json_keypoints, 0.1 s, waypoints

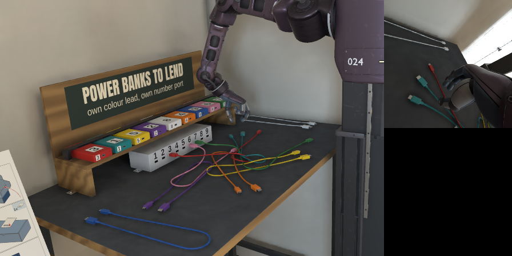R -105 -498 917, 0 0 -100, -60 80 0, 23, tips 12 21 104, 20 57 105, 5 57 105, -8 34 55, -18 33 50. Base. Camera 1118 241 1322, -76 -59 -29, -59 80 -9
{"arm": {"points": [-105.0, -498.9, 1037.4, -91.7, -515.5, 917.4, -117.5, -481.3, 917.4], "thumb": [12.0, 21.4, 104.1], "index": [20.4, 56.7, 105.2], "middle": [5.4, 57.0, 105.1], "ring": [-8.1, 34.2, 55.2], "little": [-18.2, 33.1, 49.8]}, "base": [0.0, 0.0, 0.000]}

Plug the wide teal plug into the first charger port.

{"arm": {"points": [-130.7, -500.3, 1033.6, -118.8, -518.1, 913.6, -141.9, -481.7, 913.6], "thumb": [11.3, 20.8, 104.1], "index": [20.6, 57.5, 105.1], "middle": [5.0, 57.3, 105.1], "ring": [-8.1, 34.5, 55.3], "little": [-17.9, 33.3, 49.1]}, "base": [-0.4, 0.0, 0.000]}
